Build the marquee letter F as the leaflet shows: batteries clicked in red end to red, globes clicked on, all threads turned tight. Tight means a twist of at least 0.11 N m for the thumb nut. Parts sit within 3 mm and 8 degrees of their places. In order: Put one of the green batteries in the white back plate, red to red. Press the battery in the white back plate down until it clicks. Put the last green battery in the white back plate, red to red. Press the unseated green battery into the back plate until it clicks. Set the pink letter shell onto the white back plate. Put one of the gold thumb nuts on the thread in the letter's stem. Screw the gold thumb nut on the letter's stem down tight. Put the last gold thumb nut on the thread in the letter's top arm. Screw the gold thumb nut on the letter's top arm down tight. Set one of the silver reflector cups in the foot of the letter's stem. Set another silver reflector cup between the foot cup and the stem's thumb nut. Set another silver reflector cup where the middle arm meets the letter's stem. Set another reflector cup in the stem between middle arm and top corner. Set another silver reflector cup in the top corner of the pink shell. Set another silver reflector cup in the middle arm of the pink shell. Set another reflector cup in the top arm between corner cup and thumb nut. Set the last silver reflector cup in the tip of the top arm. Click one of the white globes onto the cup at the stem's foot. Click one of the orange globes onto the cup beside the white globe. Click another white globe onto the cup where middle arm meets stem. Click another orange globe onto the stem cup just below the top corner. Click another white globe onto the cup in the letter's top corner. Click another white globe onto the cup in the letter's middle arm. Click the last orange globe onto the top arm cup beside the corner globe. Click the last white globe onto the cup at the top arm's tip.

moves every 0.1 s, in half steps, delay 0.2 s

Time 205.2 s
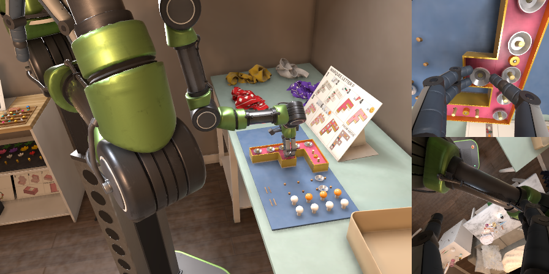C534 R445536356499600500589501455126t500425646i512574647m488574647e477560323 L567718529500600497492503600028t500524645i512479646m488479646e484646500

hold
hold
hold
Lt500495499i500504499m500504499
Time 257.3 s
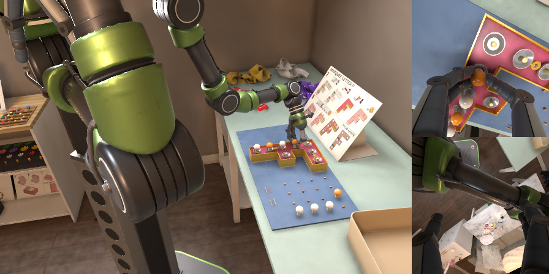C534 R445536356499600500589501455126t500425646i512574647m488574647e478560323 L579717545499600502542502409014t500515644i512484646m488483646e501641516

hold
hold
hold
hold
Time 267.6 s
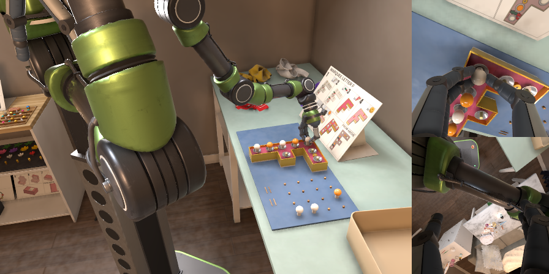C534 R445536356499600500589501455126t500425646i512574647m488574647e477560323 L594715546499600502542503409014t500515643i512484646m488484646e514634521

L498500499t500493497i500506498m500506498
L497502501t500501500i500499500m500499500
Lt500502500i500498500m500498500
L497494501t500502500i500497500m500497500
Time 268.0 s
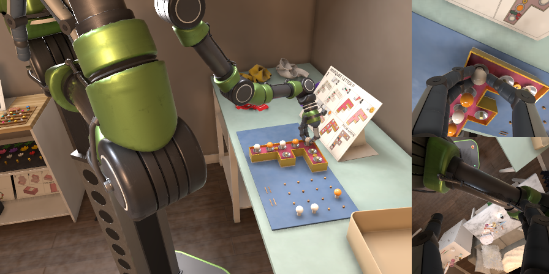C534 R445536356499600500589501455126t500425646i512574647m488574647e477560323 L594716546499600502542503409016t500517644i512483646m488484647e514634521

L496476500t500502500i500497500m500497500
L496454495
L493440475i500498500m500498500
L490438448t500502500m500497500
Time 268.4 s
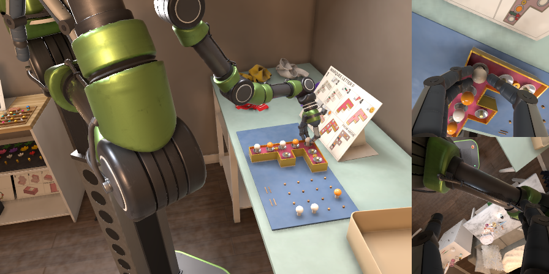C534 R445536356499600500589501455126t500425646i512574647m488574647e477560323 L594713546499600502542502409023t500520644i512479646m488480647e514635521

L484456410t500503501i500498500
L477478379t500503501
L474494356
L472500348
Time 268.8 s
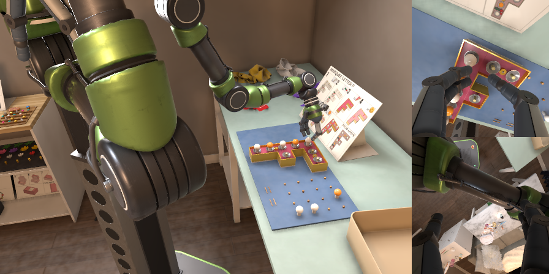C534 R445536356499600500589501455126t500425646i512574647m488574647e477560323 L592705535499600502542503409028t500522645i512477646m488477647e507639514

L473504346t500501500
L473506346
L473508346
L472510348
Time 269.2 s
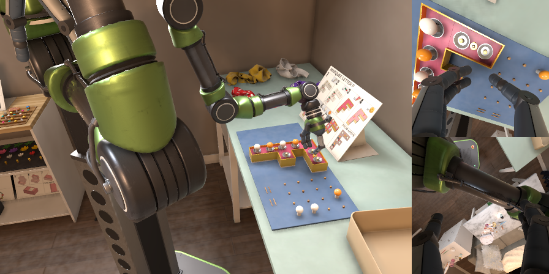C534 R445536356499600500589501455126t500425646i512574647m488574647e477560323 L587706510499600503542503409029t500524645i512477646m488477647e497643504

L472512348
L473514349
L473518349
L474524352
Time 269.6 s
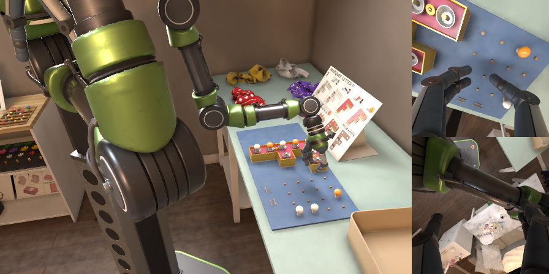C534 R445536356499600500589501455126t500425646i512574647m488574647e477560323 L583708485498600503542503409030t500524645i512477646m488477647e490645499

L474530363
L478534381
L482536414
L491534444
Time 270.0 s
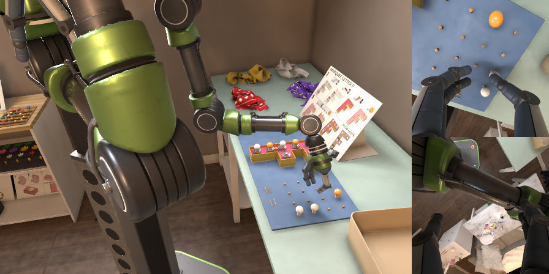C534 R445536356499600500589501455126t500425646i512574647m488574647e477560323 L578712462498600503542503409030t500524645i512477646m488477647e488645496

L494524474
L497514489
hold
hold
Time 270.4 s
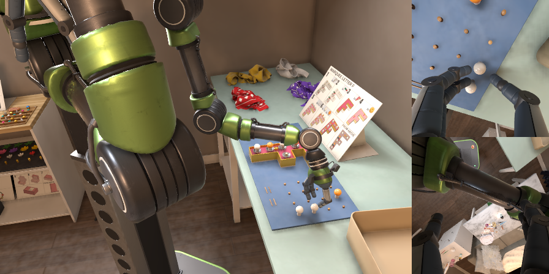C534 R445536356499600500589501455126t500425646i512574647m488574647e477560323 L577717455499600502542503409030t500524645i512477646m488477647e489645494

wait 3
L498498503
hold
hold
L498500503
hold
hold
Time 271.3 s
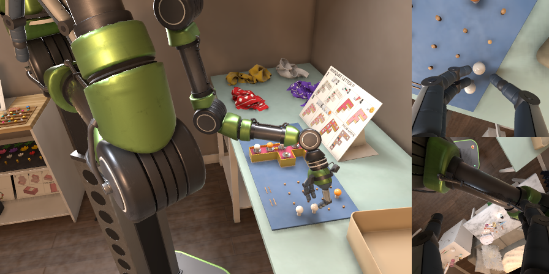C534 R445536356499600500589501455126t500425646i512574647m488574647e477560323 L577717455499600502542502409030t500524645i512477646m488477647e489645494

L501506503501498498500
L500514504
L500528504
L500538504
L499538502498500499500
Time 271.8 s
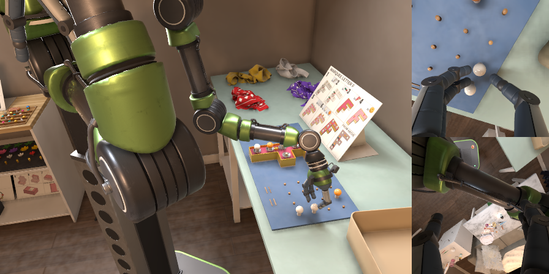C534 R445536356499600500589501455126t500425646i512574647m488574647e477560323 L577719455499600503542503409030t500524645i512477646m488477647e489645494

L499532502
hold
hold
L499502502
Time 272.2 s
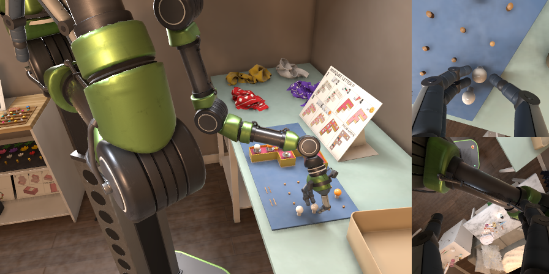C534 R445536356499600500589501455126t500425646i512574647m488574647e477560323 L577725455499600502542502409030t500524645i512477646m488477647e490645494

L499500502
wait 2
Lt500496500i500505500m500506500
hold
Lt500496500m500506500
Lt500496500i500505500m500506500
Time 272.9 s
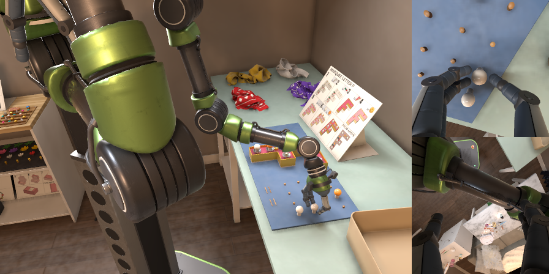C534 R445536356499600500589501455126t500425646i512574647m488574647e477560323 L577725455500600502542502409026t500522645i512479647m488480647e490645494

Lt500496500i500505500m500506500
Lt500501500i500505500m500501499
Lt500495498i500504499m500506498
Lt500483493i500512495m500514494
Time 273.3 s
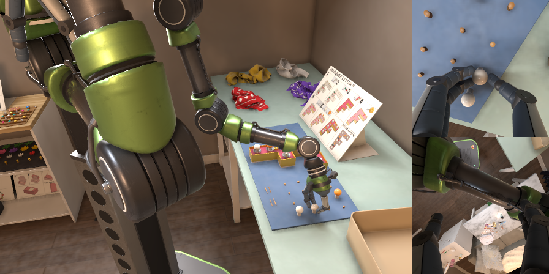C534 R445536356499600500589501455126t500425646i512574647m488574647e477560323 L577725455500600502542502409019t500519646i512483647m488484648e490645494

Lt500473487i500518491m500521491
Lt500475488
L499486502t500476488i500519491
L499464502i500520491m500522490
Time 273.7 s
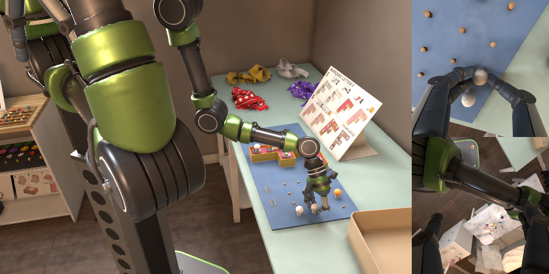C534 R445536356499600500589501455126t500425646i512574647m488574647e477560323 L577725455500600502542502409015t500517644i512484646m488485647e490645494

L495444520t500476488i500521491
L490432554
L482436596t500475487m500523489
L479446626t500474487i500523490m500524489
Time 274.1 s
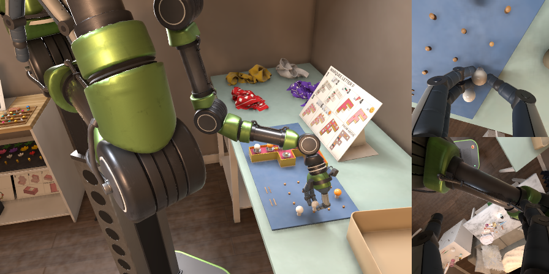C534 R445536356499600500589501455126t500425646i512574647m488574647e477560323 L577720457500600502542502409015t500516644i512484646m488485647e487645495

L474462646
L473474655
L471484659
L471490659
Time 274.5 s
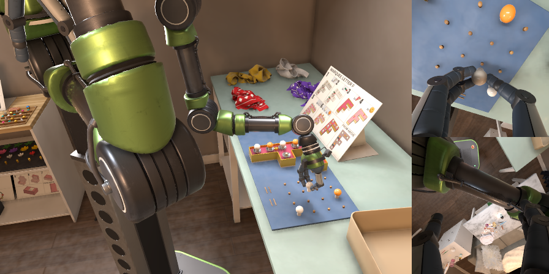C534 R445536356499600500589501455126t500425646i512574647m488574647e477560323 L574711476500600501543501409014t500516644i512484646m488485647e480646499

L471492659
L472494661
L472496654
L474498642
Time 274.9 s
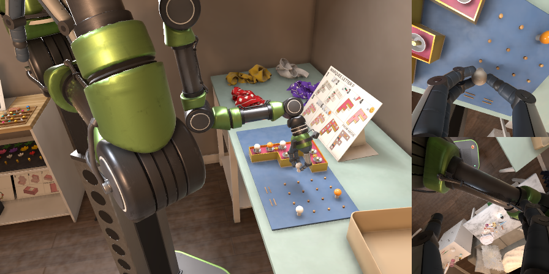C534 R445536356499600500589501455126t500425646i512574647m488574647e477560323 L570709502500600501542501409014t500516644i512484646m488485647e479646500

L478500619
L485500591
L489500560
hold
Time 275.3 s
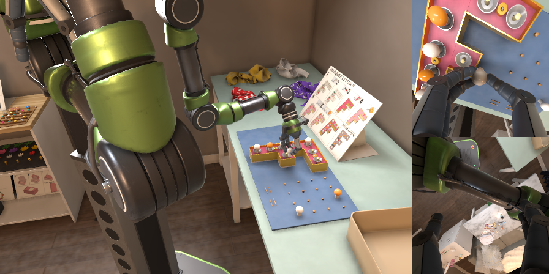C534 R445536356499600500589501455126t500425646i512574647m488574647e477560323 L567709524500600501543501409014t500516644i512484646m488485647e482646503

L497500514
L498500503502500501500
hold
hold
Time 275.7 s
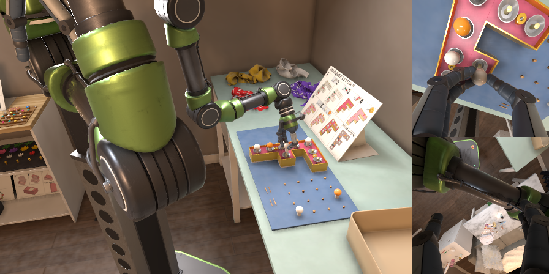C534 R445536356499600500589501455126t500425646i512574647m488574647e477560323 L566709529500600502542502409014t500516644i512484646m488485647e483646504

L498512503
L498524503
L498534503
L499536502
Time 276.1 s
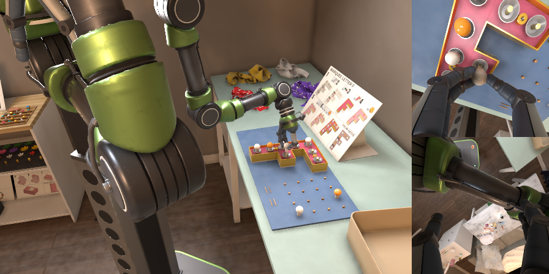C534 R445536356499600500589501455126t500425646i512574647m488574647e477560323 L566710529499600502542502409014t500516644i512484646m488485647e483646504

L499538502
L497536501
L497528501
L497524501
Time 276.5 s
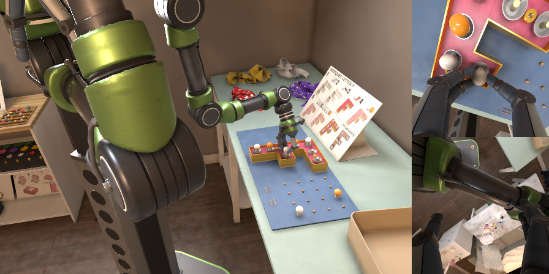C534 R445536356499600500589501455126t500425646i512574647m488574647e477560323 L566716530499600502542502409014t500516644i512484646m488485646e484646504

hold
hold
L496512502
L496502502
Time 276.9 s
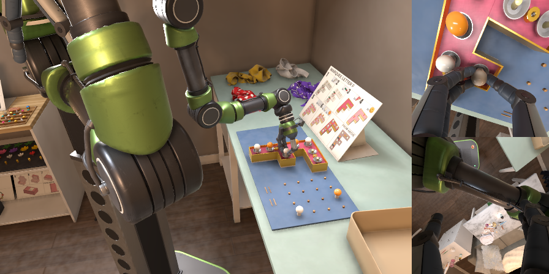C534 R444536355500600500589500455126t500425646i512574647m488574647e478560323 L566717529500600503543502410014t500516643i512484646m488486646e485645505

L496494502
L497490501
L497490501
L497490501
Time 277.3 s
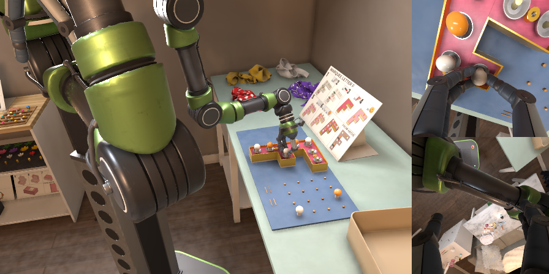C534 R445536356499600500589501455126t500425646i512574647m488574647e478560323 L566716529499600502543503410014t500516644i512484646m488486646e484646504

hold
hold
hold
hold
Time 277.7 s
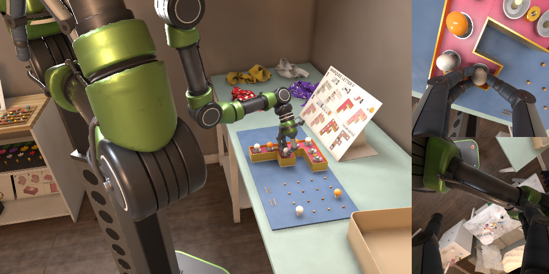C534 R445536356499600500589501455126t500425646i512574647m488574647e477560323 L566716530499600502543502410014t500516644i512484646m488485646e484646504

L499500502t500480491i500517493m500518493
L499502502t500493497i500506498m500506498
Lt500501500i500499500m500499500
L499496502t500502500i500498500m500498500
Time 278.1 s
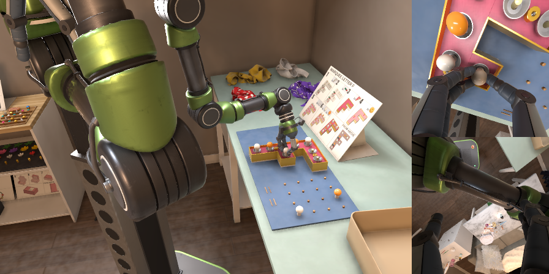C534 R445536356499600500589501455126t500425646i512574647m488574647e477560323 L566716530499600502542502409015t500517644i512484646m488485647e484646504

L499476502t500502500i500496500m500497500
L501454498t500502500i500496500m500496500
L511440481
L528440456i500497500m500495500
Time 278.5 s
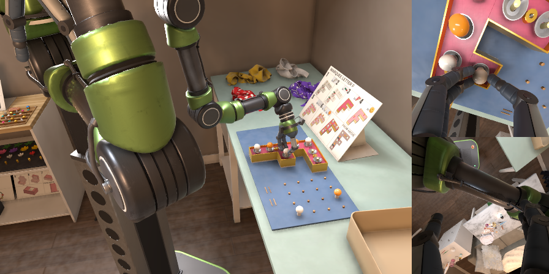C534 R445536356499600500589501455126t500425646i512574647m488574647e477560323 L566713530500600502542502410022t500520644i512481646m488482647e484646504

L549458422t500502501
L568480396t500502501i500498500
L581496378t500502501
L585506371
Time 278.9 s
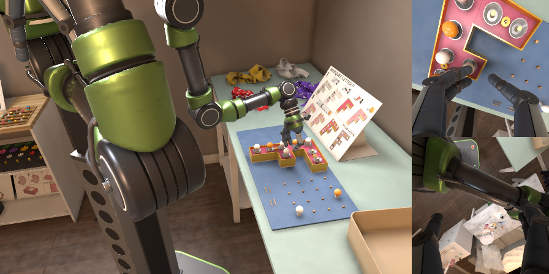C534 R445536356499600500589501455126t500425646i512574647m488574647e477560323 L573706519499600503542503409028t500522645i512478647m488477647e485646503

L587510368t500501500
L587514368
L586518370
L583524370
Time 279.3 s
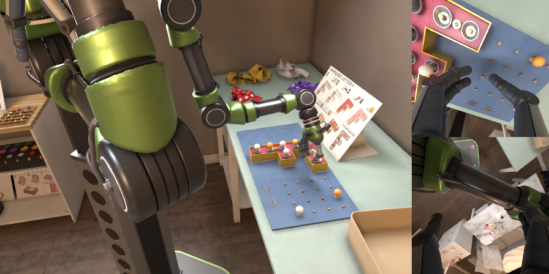C534 R445536356499600500589501455126t500425646i512574647m488574647e477560323 L587707498499600503542503409030t500524645i512477647m488477647e494644502

L576532382
L566540397
L546542427498500499500
L529540454
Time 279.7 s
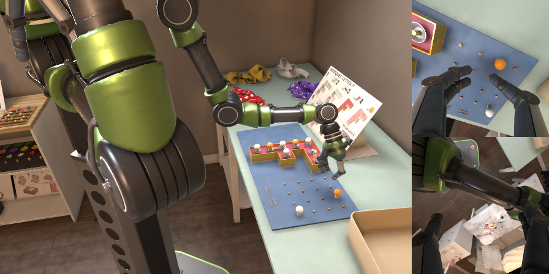C534 R445536356499600500589501455126t500425646i512574647m488574647e477560323 L599712478499600503542503409030t500524645i512477647m488477647e507640497

L514528480
hold
L500504500
hold
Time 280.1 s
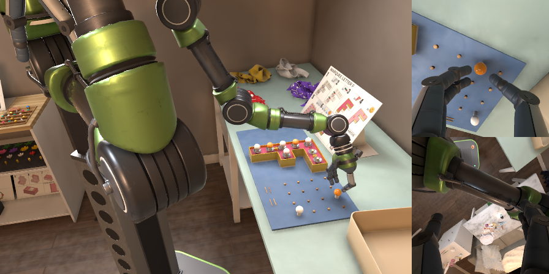C534 R445536356499600500589501455126t500425646i512574647m488574647e477560323 L603717472499600502542503409030t500524645i512477647m488477647e513638495

hold
hold
L498522499
L498542499500502500500
L497548501
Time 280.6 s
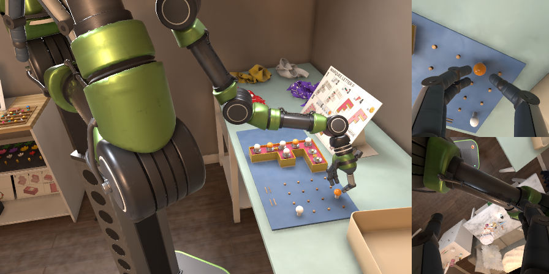C534 R445536356499600500589501455126t500425646i512574647m488574647e477560323 L603717472499600502542502409030t500524645i512477647m488477647e513638495

L499536502
L499520502
L499508502
hold
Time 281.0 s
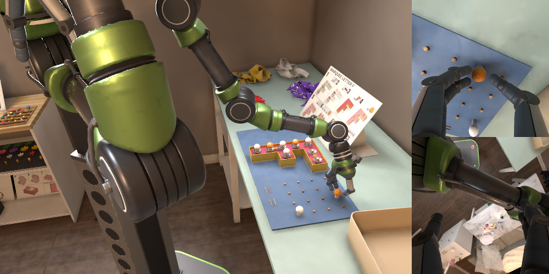C534 R445536356499600500589501455126t500425646i512574647m488574647e477560323 L603724472499600502542503409030t500524645i512477647m488477647e516636495

hold
hold
Lt500495500i500505500m500506500
hold
Li500505500m500506499
